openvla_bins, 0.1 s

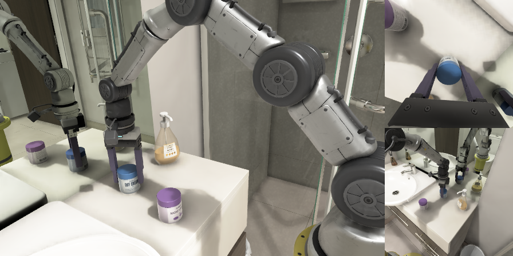R -166 130 738, 4 92 38, -99 -1 12, 53. Camera 429, -4 -92 -38

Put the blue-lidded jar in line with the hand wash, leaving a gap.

128 128 128 128 128 128 255
